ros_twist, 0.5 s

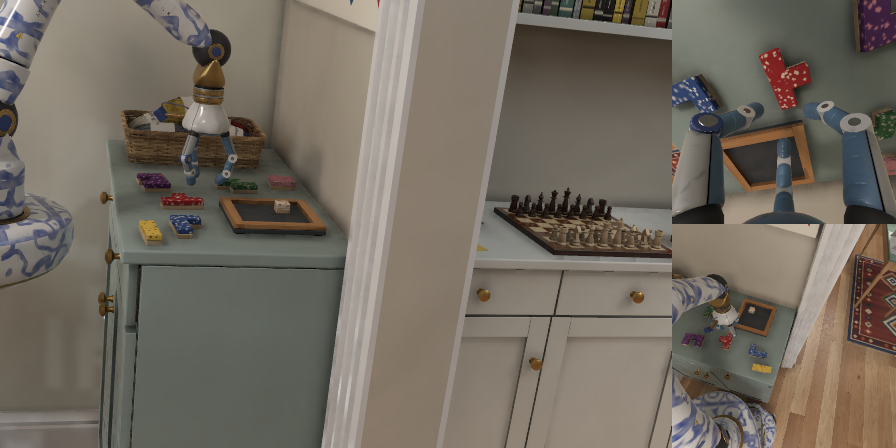R 483 -13 71, 1 0 -100, 90 43 1, 51, tips 0 -34 147, 29 17 147, -28 17 147. Base. Camera -399 -1575 541, 59 75 -29, 80 -59 12

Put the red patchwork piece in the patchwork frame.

twist: {linear: {x: -0.050, y: 0.049, z: -0.035}, angular: {x: 0.00, y: 0.01, z: 0.28}}
gripper: {position: 0.079}
thumb: {thumb_x: 0.000, thumb_y: -0.013, thumb_z: 0.000}
index: {index_x: 0.012, index_y: 0.006, index_z: 0.000}
middle: {middle_x: -0.014, middle_y: 0.006, middle_z: 0.000}
cmd_vel: {linear: {x: 0.000, y: 0.000}, angular: {z: 0.000}}
